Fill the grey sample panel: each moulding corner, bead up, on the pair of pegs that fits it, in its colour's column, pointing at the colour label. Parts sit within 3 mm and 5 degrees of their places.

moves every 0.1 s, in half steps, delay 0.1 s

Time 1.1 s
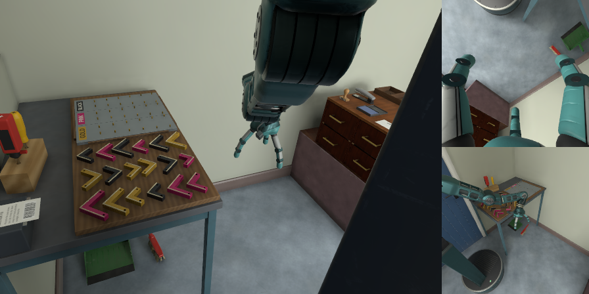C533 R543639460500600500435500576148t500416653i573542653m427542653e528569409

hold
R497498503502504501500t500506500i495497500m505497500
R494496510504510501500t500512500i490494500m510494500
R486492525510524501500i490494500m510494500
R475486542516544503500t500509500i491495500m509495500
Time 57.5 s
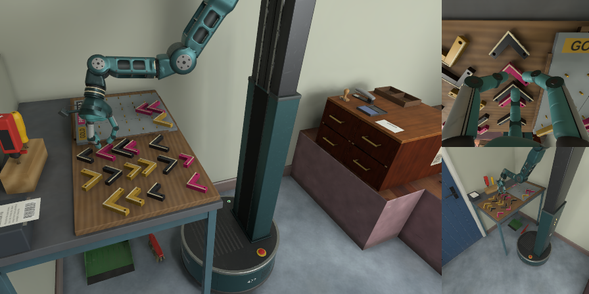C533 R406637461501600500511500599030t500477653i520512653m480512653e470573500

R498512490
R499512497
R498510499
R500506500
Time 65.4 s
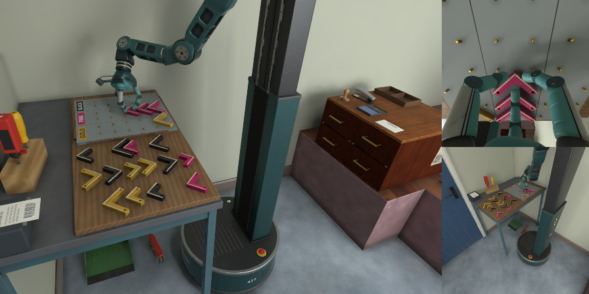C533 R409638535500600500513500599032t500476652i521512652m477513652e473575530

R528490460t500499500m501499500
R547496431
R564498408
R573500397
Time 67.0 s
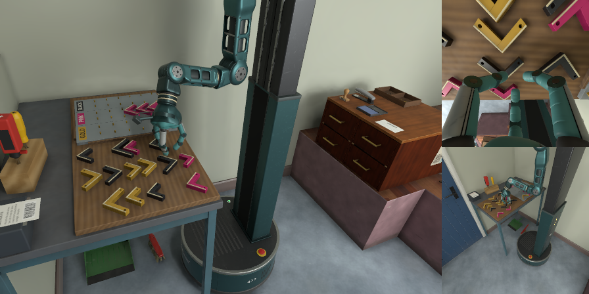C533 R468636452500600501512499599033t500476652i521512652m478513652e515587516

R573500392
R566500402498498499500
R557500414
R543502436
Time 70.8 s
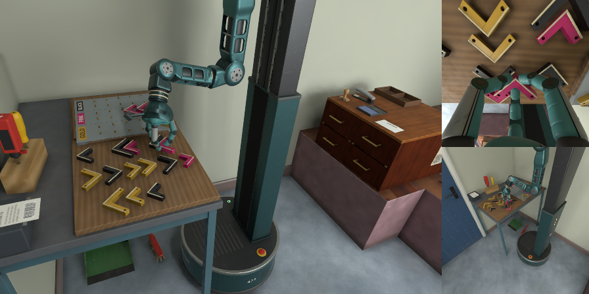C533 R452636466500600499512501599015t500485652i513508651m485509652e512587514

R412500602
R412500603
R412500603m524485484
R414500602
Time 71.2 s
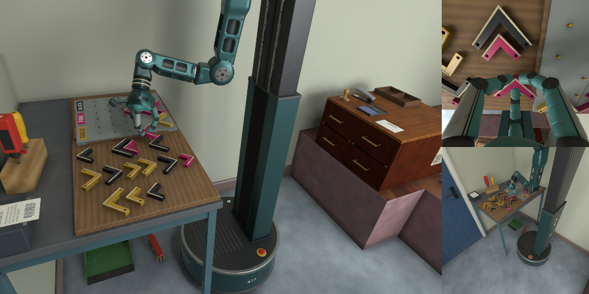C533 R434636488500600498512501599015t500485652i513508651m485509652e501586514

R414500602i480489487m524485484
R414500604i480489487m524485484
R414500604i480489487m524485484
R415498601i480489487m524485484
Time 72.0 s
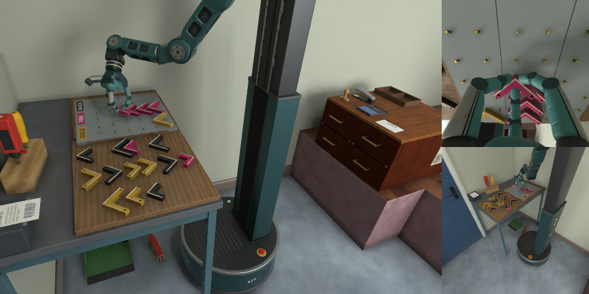C533 R401636528500600499512501599015t500485652i513508651m485509652e466571528

R484508521502498501500i480489487m523484484
R492512508i480489487m523484484
R497512501i480489487m523484484
R500508500i480489487m523484484
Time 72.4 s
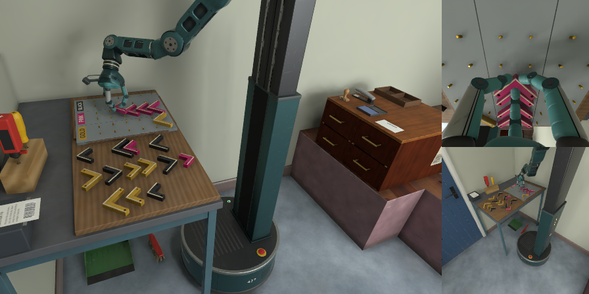C533 R398638531500600500511500599015t500485652i513508651m485509652e462568530

Ri480489487m523484484
R501502498t499519490i480489487m523484484
Rt499519490i480489487m523484484
Rt499519490i480489487m523484484
Rt499519490i480489487m523484484
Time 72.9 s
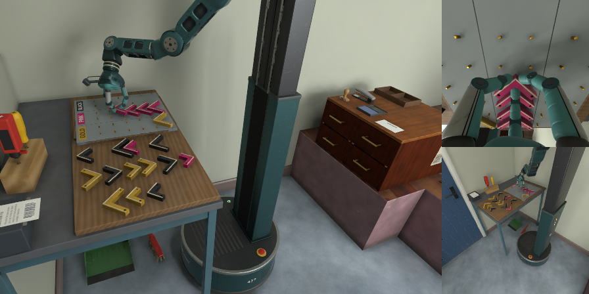C533 R398639531500600500511500599015t500485652i513508651m485509652e462568530

Rt499519490i480489487m523484484
Rt499519490i480489487m523484484
Rt499519490i480489487m523484484
Rt499519490i480489487m523484484
R500498500t499519490i480489487m523484484
Rt499519490i480489487m523484484e504516500
Rt499519490i480489487m523484484e505530498
Rt499519490i480489487m523484484e505536498
Rt499519490i480489487m523483484e504530500
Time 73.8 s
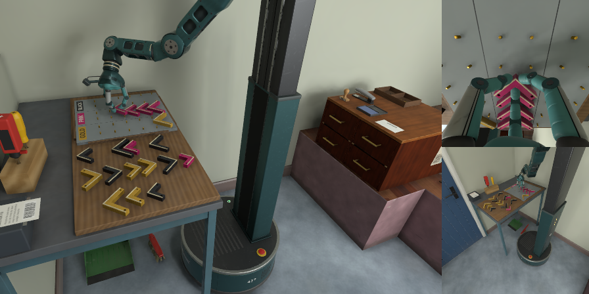C533 R398639531500600500511500599015t500485652i513508651m485509652e463573530

R500502500t499519490i480489487m523483484e503522499
Rt499519490i480489487m523483484
R500500500t499519490i480489487m523483484
Rt499519490i480489487m523483484
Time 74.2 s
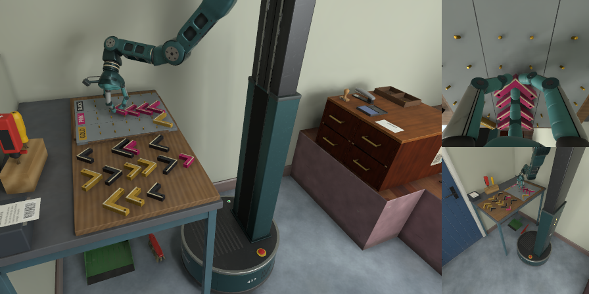C533 R398639531500600500511500599015t500485652i513508651m485509652e463576530

Rt499519490i480489487m523483484
Rt499519490i480489487m523483484
Rt499519490i480490487m523483484
R498502499498500499500t499519490i480490487m523483484
R498502499495498496500t499519490i480490487m523483484
R498506499t499519490i480490488m523483484
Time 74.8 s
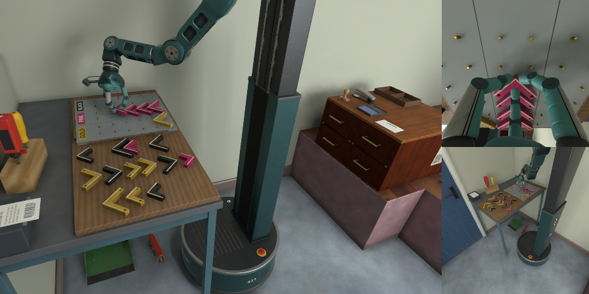C533 R398639530501600499511501599015t500485652i513508651m485509652e462575530

R498510499t499519490i480490488m523483484
R500512500t499519490i480490488m523483484
R500510500t499519490i480490488m523483484
R500510500t499519490i480490488m523483484
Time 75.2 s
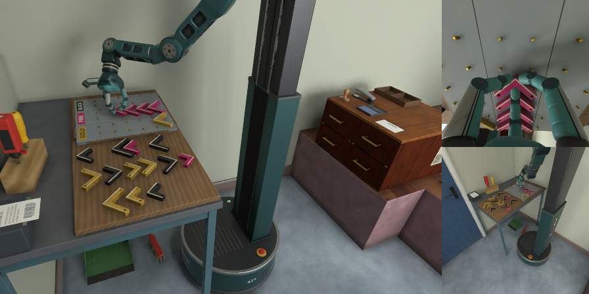C533 R398641530502600498510502599015t500485652i513508651m485509652e461574531

R500510500t499519490i480490488m523483484
Rt499519490i480490488m523483484
Rt499519490i480490488m523483484
Rt499519490i480490488m522483484
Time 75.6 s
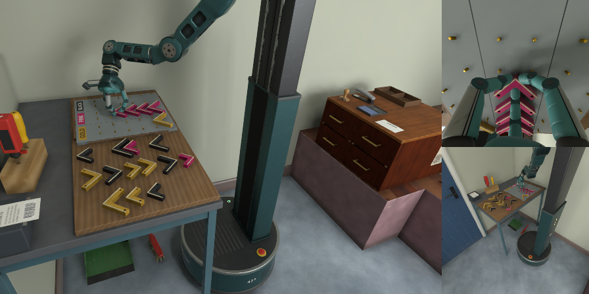C533 R398642530502600498510502599017t500484652i514508652m484509653e461573531

Rt499519490i480490488m522483484
Rt499519490i480490488m523483484
Rt499519490i480490488m522483484
Rt499519490i480490488m522483484
Rt499519490i480490488m522483484
Rt499517491i482491489m521485486
Rt500508496i492496496m510492495
Rt500499500i500500501m500500501
R500502500t500499500i501500500m499500500
Rt500499500i501501500m499501500
Rt500498499i502501499m498501499
Ri502501499
Rt500498500m497502500
hold
R502494501t500496501i502501501m494503501
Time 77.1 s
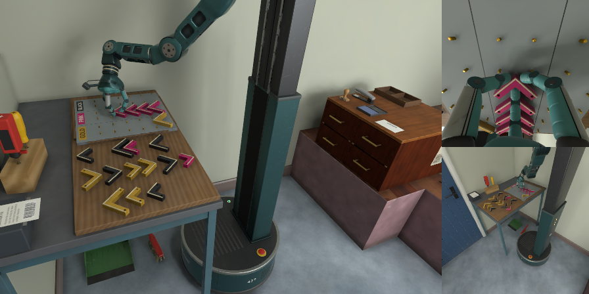C533 R398643530502600498510502599022t500481652i517510651m483510652e461573531

R502486501t500496500i503502501m493504501
R501478498m494504501
R501472498i502501501m499501500
R505476483m502499500
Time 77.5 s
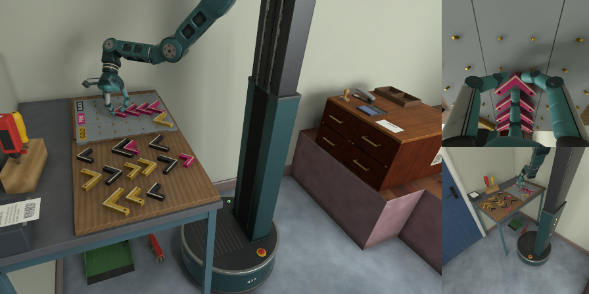C533 R398639530502600498510502599031t500477652i519511652m477513653e462574531

R510486461
R516494428
R525500397
R531500378
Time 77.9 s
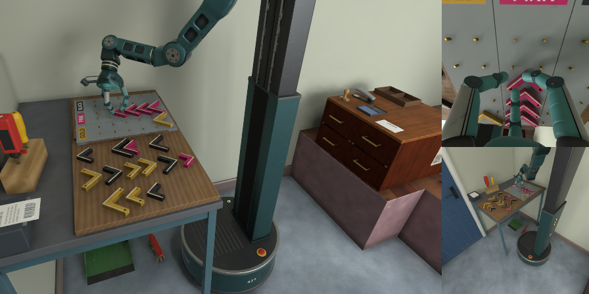C533 R401636519502600498510502599030t500477652i520512653m479512652e467579523

R533500373
R533500373
R531502372500502500500
R531500374501502503500
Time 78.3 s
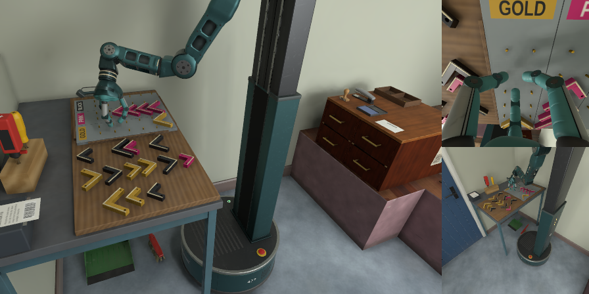C533 R408637492502600498510501599030t500477652i520512653m479512652e475584512

R531500374
R533500373
R534500371
R531500374
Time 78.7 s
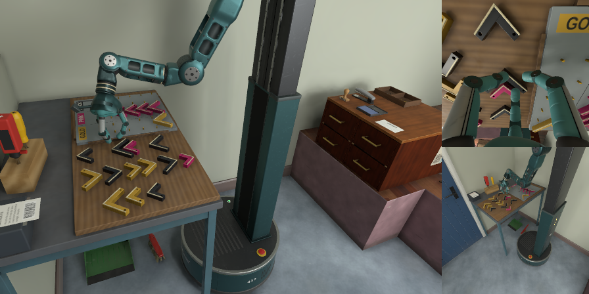C533 R415637464501600499511500599030t500477652i520512653m479512652e478585502

R531500374
R531500374499500502500
R533500373
R533498373
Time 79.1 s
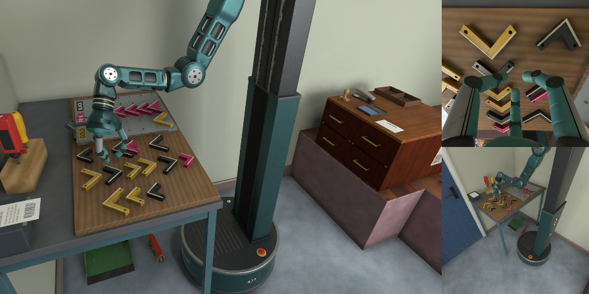C533 R421637437501600500511500599030t500477652i520512653m479512652e478581489

R532498375
R529498382499500502500
R526500396
R520502419
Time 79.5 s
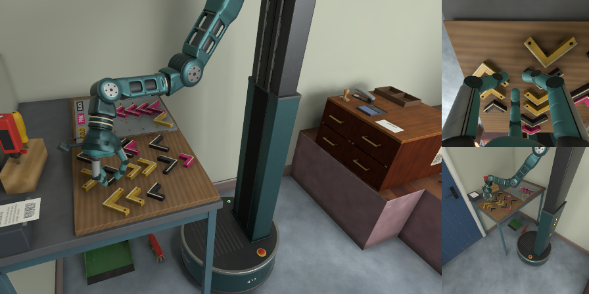C533 R428637411500600500511500599030t500477652i520512653m479512652e476573474

R514502443
R507506468
R501512487500502500500
R501514498
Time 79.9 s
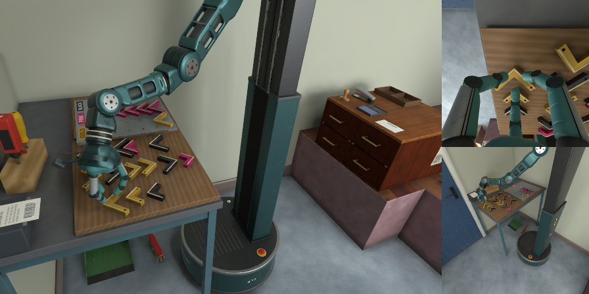C533 R431638400500600500511500599030t500477652i520512653m479512652e474567467

R500512500
hold
hold
hold
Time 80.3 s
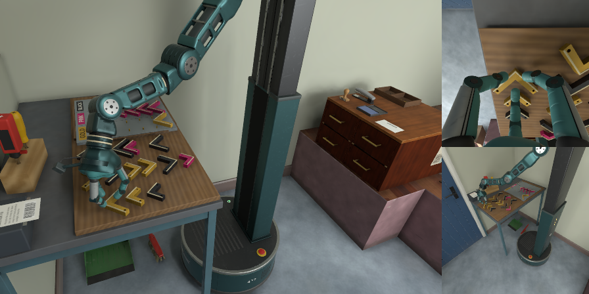C533 R431640400500600500512500599030t500477652i520512653m479512652e474566466

hold
hold
R499508502
R499516502500498500500t500502500i497499500m502499500
R498520499t500504500i496497500m504498500
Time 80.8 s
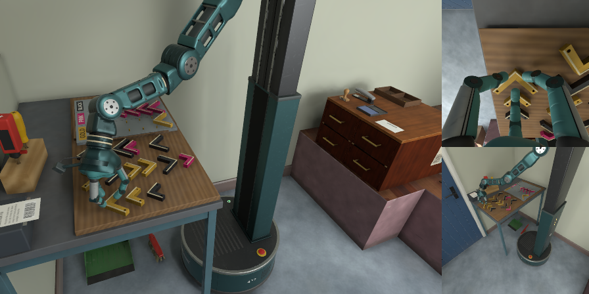C533 R431641400500600500512500599030t500477652i520512653m479512652e473565466

R498522499m504497500
R500516500t500504500i495497500m504497500
R500510500t500504500i495497500m504497500
Rt500504500i495497500m505497500
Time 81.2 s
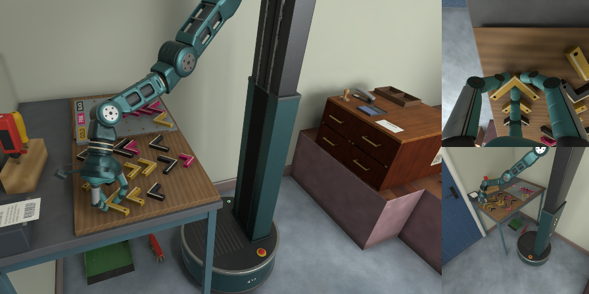C533 R431645400500600500511500599021t500481652i516509653m483510653e472563464

R500502500t500502499i495497498m504497498
Rt500509496i486492492m514492492
R500500500t500515491i478488485m522487485
R500492500t500518490i476486483m524486483
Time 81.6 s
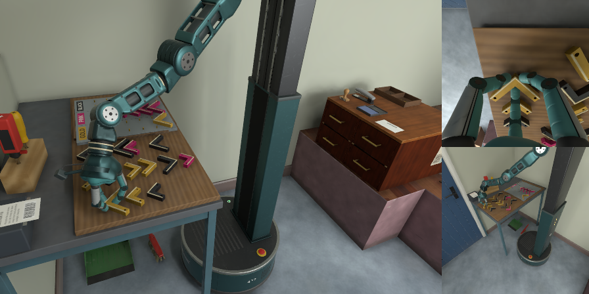C533 R431645400500600500511500599017t500483652i514508653m485509653e472563464

R500482500m524486484
R500470500t500516492
R500464504
R500466520
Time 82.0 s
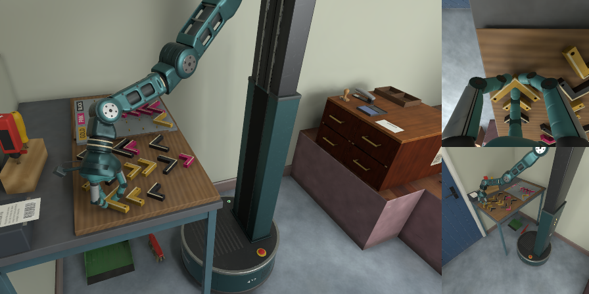C533 R431641400500600500511500599015t500484651i513508652m485509652e474566467

R500474539
R501484572
R501494603
R502500621
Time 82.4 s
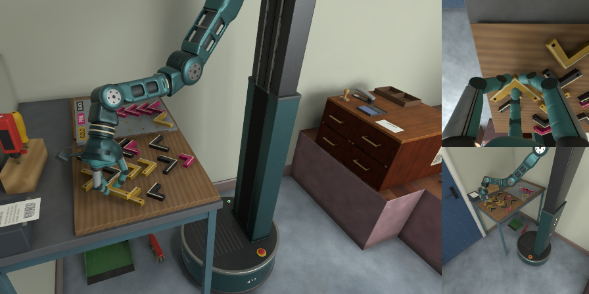C533 R431636411500600500511500599015t500484651i513508652m485509652e479578479

R502500625
R502502627
R502502627
R502502627
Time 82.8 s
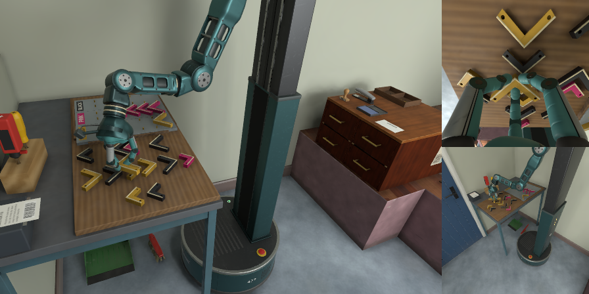C533 R431636438499600500511501599015t500484651i513508652m485509652e487587497

R500502626
R502502627
R502502627
R502502627
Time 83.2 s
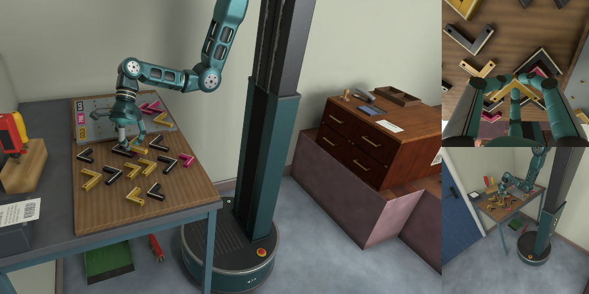C533 R432636465499600500511501599015t500484651i513508652m485509652e495591508

R499502628
R500502626
R500502622
R500502611
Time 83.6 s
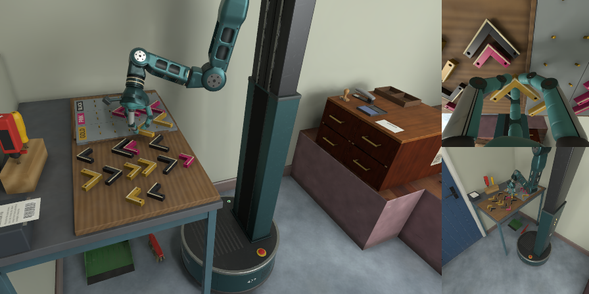C533 R432636492500600500511501599015t500484651i513508652m485509652e499593515

R500502596
R498502569
R498506545
R499510523t500515492i477488484
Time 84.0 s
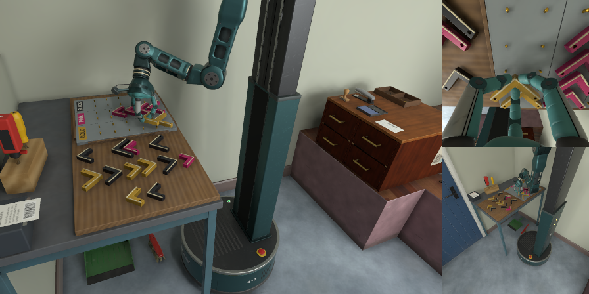C533 R433636510500600500511500599015t500484651i513508652m485509652e498592518

R499512508i477488484
R499510502i477488484
R500508500i477488484
R500506500i477488484
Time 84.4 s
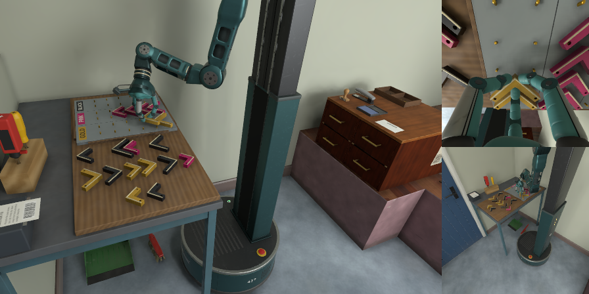C533 R432638512500600500511500599015t500484651i513508652m485509652e498592518

Ri477488484
Ri477488484
Ri477488485
Ri477488485
Ri477488485
Ri477488485
Ri477489485
R500500500500502500500i477489485
R498500499i477489485
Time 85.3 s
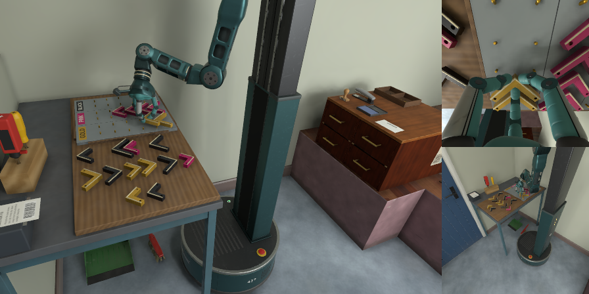C533 R432639512500600500512500599015t500484651i513508652m485509652e498592518

R498502499500504500500i477489485
R498506499i477489485
R500510500i477489485
R500512500i477489485
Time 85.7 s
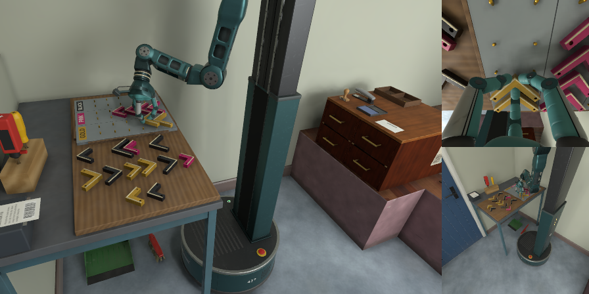C533 R432640512500600500513500599015t500484651i513508652m485509652e499592518

R500512500i476489485
R500510500i476489485
R500508500i476489485
Ri476489485
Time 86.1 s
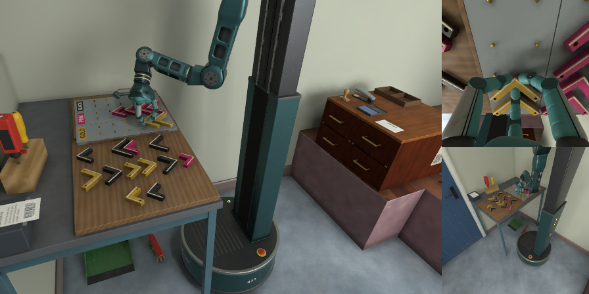C533 R432642512500600500513500599015t500484651i513508652m485509652e499592518

R500502500i476489484
Ri476489484
Ri476489484
Ri476489484
Ri476489484
Ri476489485
Ri476489485
Rt500511494i482492489m518490489
Rt500504498i493497497m507496497
Rt500499500i501500500m499500500
Rt500499500
Rt500498500i501501500m498501500
Rt500498500i501501500m498501500
hold
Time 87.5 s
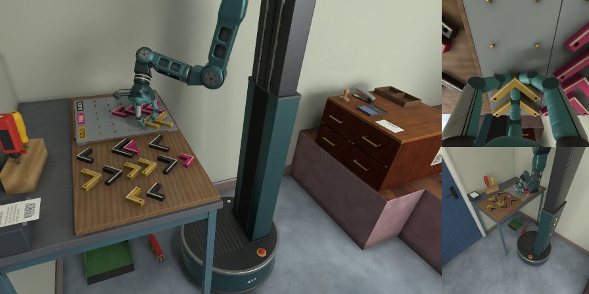C533 R432642512500600500513500599021t500481651i516509653m484509652e499592518

Ri501501499m498501500
R500500500i502501499m496502500
R500492500t500497501i505503500m493504501
R502484501t500496500m492504501
R500478500t500496501
R499474497m499501500
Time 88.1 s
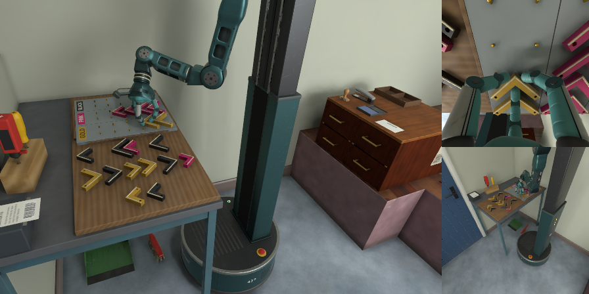C533 R432640512500600500513500599031t500478652i520512652m478513652e499592518

R497478481m501499500
R494488463
R489496430500498500500
R484498401
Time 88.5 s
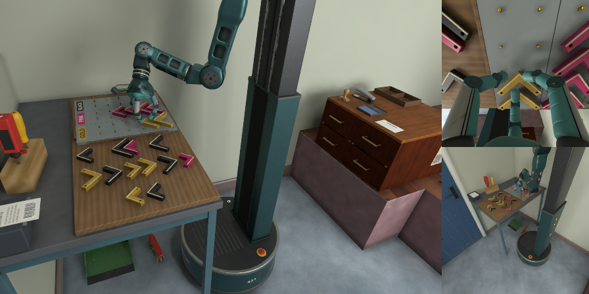C533 R431637507500600500513500599032t500476653i521512652m478513652e498592516

R485500384498498499500
R484500382498498499500
R484498391
R487500409499498502500
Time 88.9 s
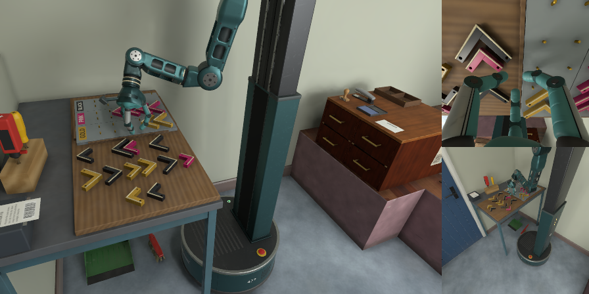C533 R428637482501600501511499599032t500476653i521512652m478512652e492591511

R491504435
R493506456
R497510477
R500514491
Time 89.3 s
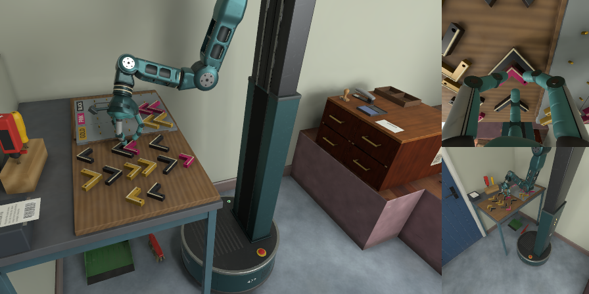C533 R426637470500600501511499599032t500476653i521512652m478512652e490590507

R500514500
R500510500
hold
hold
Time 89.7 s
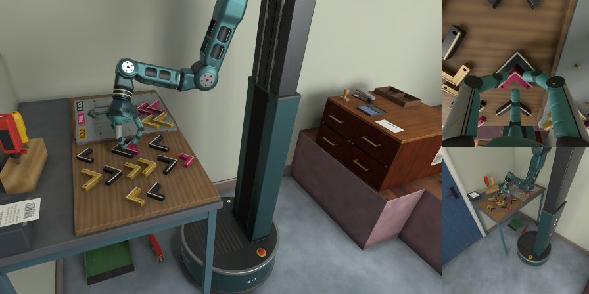C533 R426640469500600500511500599032t500476653i521512652m478512652e490590507

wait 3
R498502499t500504500i496498500m504498500
R498504499498498499500
Rm504498500
Rt500505498i494497497m506497497
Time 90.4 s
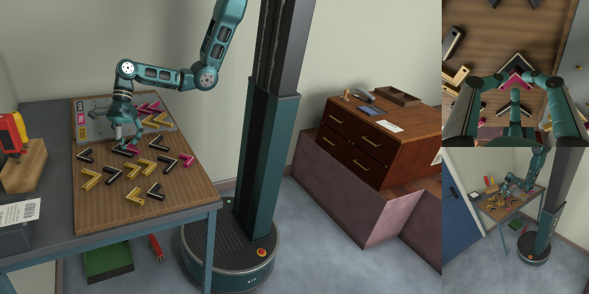C533 R426641469500600499510501599026t500479653i518511653m481511652e490590507

Rt500501500i499500500m501499500
hold
Rt500498501
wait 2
R500502500
R500506500
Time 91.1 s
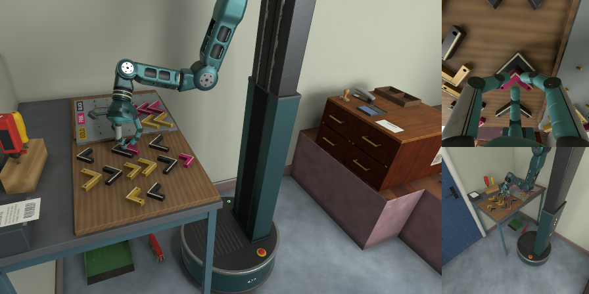C533 R426641469500600499510501600023t500480652i517510652m483510652e490590507

R500510500
R500510500
R500508500
R506506502
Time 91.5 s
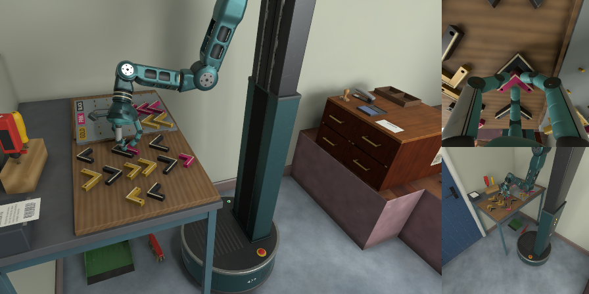C533 R426642469500600499510501600023t500480652i517510652m483510652e490590507

R510504507
R516504509
R522504510
R518502508
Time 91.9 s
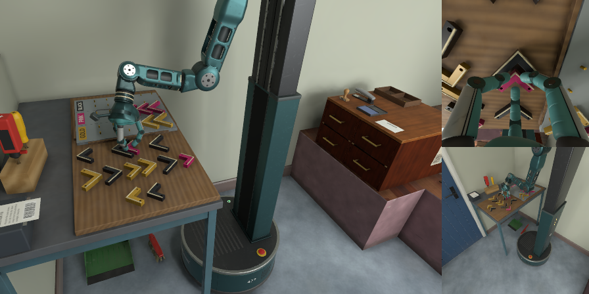C533 R428643470500600499510501600023t500480652i517510652m483510652e493591508

R515500506t500497500i503502500m497501500
R509494504t500495500i504502500m497502500
R504488502i505503500
R498486499t500498500i502501500
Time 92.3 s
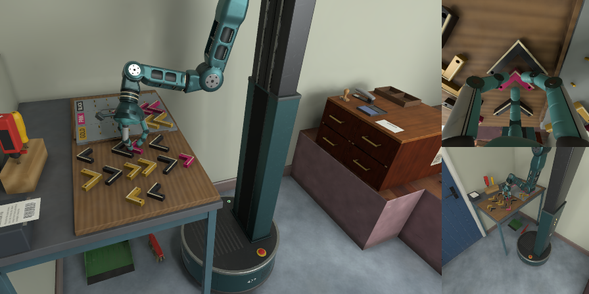C533 R431642471500600499510501600029t500477652i520511652m481511652e495591509

R498488499
Rt500501500
hold
hold
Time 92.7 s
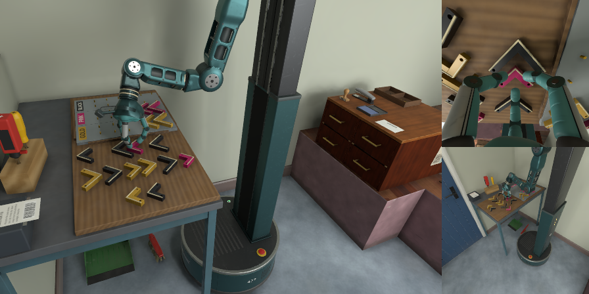C533 R430640471500600499510501600031t500476652i521512652m480512652e495591509

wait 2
R500494500
R500488500
R500484500
R500484500
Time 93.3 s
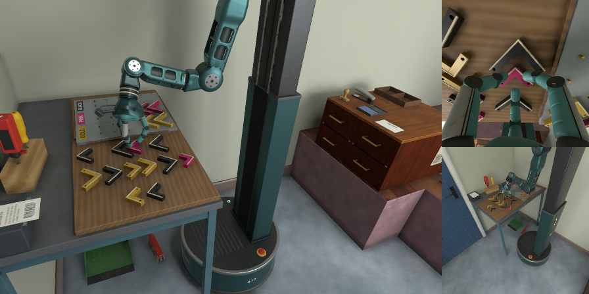C533 R430638471500600499510501600031t500476652i521512652m480512652e494591509

R500488500497500501500
R499494502495500502500
R500500504491500500500
R500502504487500501500
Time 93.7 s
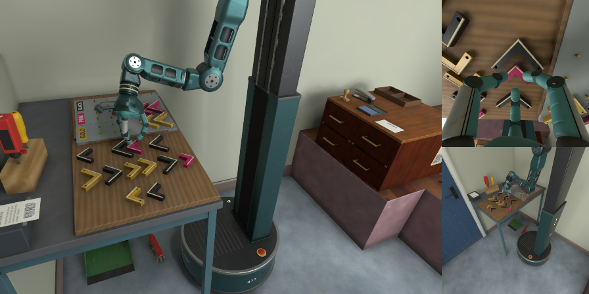C533 R430636471499600497510503599031t500476652i521512652m480512652e495591510

R500504504488500502500
R500506504491500500500
R500510500
R500514500
